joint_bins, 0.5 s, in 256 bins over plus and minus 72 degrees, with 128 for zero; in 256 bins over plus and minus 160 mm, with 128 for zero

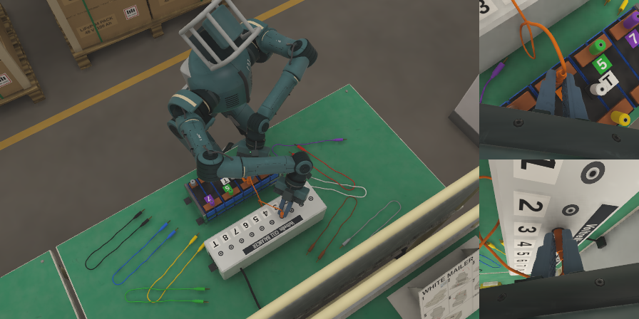R joints 118 34 -119 86 -94 102 -53, 531 -314 141, 7 -57 -82, 99 11 0, 10. L joints 122 -13 -103 86 -74 42 -151, 353 -265 148, 18 -54 -82, -95 -32 0, 10. Torso joints 262. Base. Camera 786 -825 1617, -30 36 -88, 81 58 -4

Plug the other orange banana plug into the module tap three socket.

128 128 128 127 128 128 127 59 128 128 128 127 129 129 127 58 129 128 128 128
